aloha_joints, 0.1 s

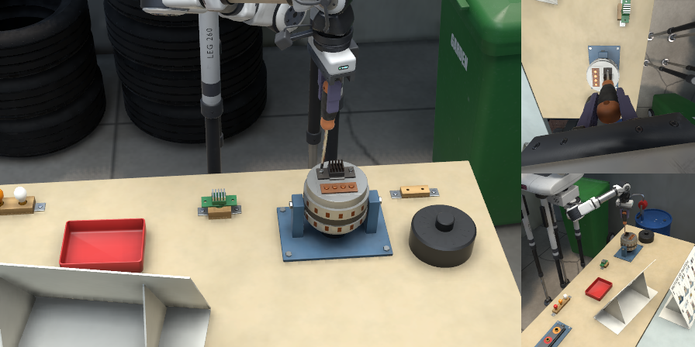R joints 53 116 -67 104 122 -103 -43, 656 54 327, 1 0 -100, -97 -23 -1, 31. Torso joints 656. Base. Camera 1876 -158 1261, -74 5 -67, 8 100 0
[0.921, 2.031, -1.174, 1.813, 2.121, -1.798, -0.751, 0.28, 0.656, 0.000, 0.000, 0.000]

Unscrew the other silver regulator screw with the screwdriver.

[0.921, 2.037, -1.181, 1.802, 2.126, -1.792, -0.229, 0.20, 0.656, 0.000, 0.000, 0.000]
